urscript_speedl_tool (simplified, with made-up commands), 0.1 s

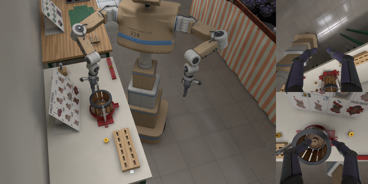R -315 1323 1106, -15 99 -4, -24 0 97, 56, tips 0 -37 146, 0 35 146. L 327 1226 1012, 0 100 0, -23 0 -97, 24, tips 0 20 146, 0 -20 147. Base. Camera 1537, 1 77 64, 100 -1 0

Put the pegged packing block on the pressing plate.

right: speedl(in_tool([0.186, 0.146, -0.075, -0.03, -0.02, 0.07]), a=5)
right: rq_move(126)
right: set_thumb([0.000, 0.000, 0.000])
right: set_index([0.000, 0.000, 0.000])
left: speedl(in_tool([0.000, 0.000, 0.000, 0.00, 0.00, 0.00]), a=5)
left: rq_move(207)
left: set_thumb([0.000, 0.000, 0.000])
left: set_index([0.000, 0.000, 0.000])
set_base([0.000, 0.000, 0.00])
